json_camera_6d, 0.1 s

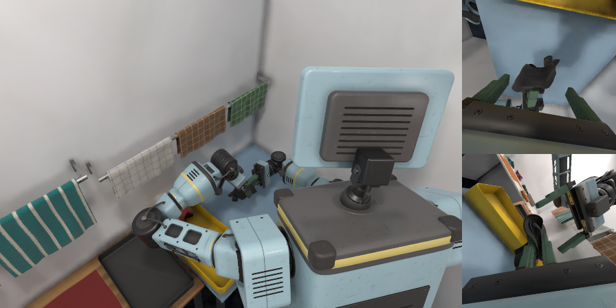R 68 134 1197, -70 49 -52, -17 -82 -55, 12. L 29 129 1152, 25 49 83, -69 -51 51, 110. Base. Camera 1099, 2 -72 -70
{"right": {"position": [0.068, 0.134, 1.197], "rotation": [0.693, 0.300, -0.656, -0.165, -0.819, -0.549], "gripper": 0.012}, "left": {"position": [0.029, 0.129, 1.152], "rotation": [-0.674, 0.709, -0.210, -0.694, -0.509, 0.510], "gripper": 0.110}, "base": [0.000, 0.000, 0.000]}

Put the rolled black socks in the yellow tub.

{"right": {"position": [0.068, 0.134, 1.197], "rotation": [0.692, 0.300, -0.656, -0.165, -0.819, -0.549], "gripper": 0.009}, "left": {"position": [0.033, 0.136, 1.164], "rotation": [-0.673, 0.710, -0.209, -0.694, -0.509, 0.509], "gripper": 0.110}, "base": [0.000, 0.000, 0.000]}
